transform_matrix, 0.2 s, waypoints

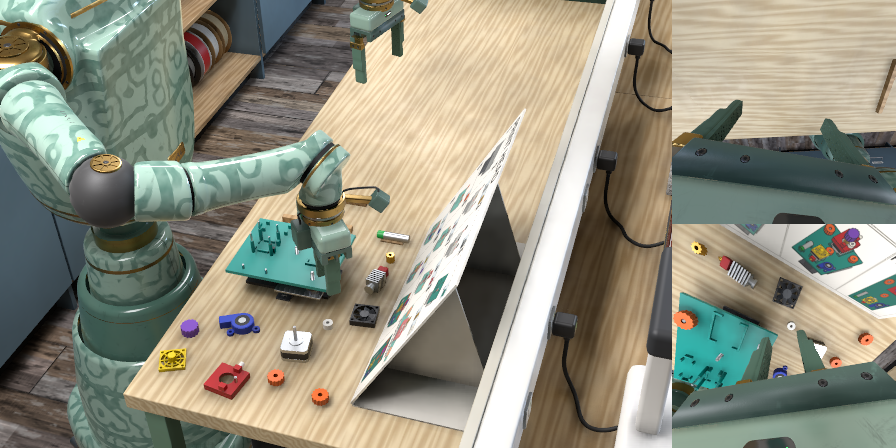R 524 -228 88, 0 0 -100, 64 -77 0, 36. L 432 317 151, 1 0 -100, -29 -96 0, 110. Base. Camera 973 -1252 1055, -31 73 -61, 94 34 -6
right matrix: 0.769 0.640 0.000 0.524 0.640 -0.769 0.001 -0.228 0.000 -0.001 -1.000 0.088; gripper: 0.036
left matrix: 0.956 -0.292 0.008 0.432 -0.292 -0.956 0.001 0.317 0.007 -0.003 -1.000 0.151; gripper: 0.110
base: 0.000 0.000 0.000

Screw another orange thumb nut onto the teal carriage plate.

right matrix: 0.570 0.822 -0.001 0.529 0.822 -0.570 0.001 -0.248 0.000 -0.002 -1.000 0.084
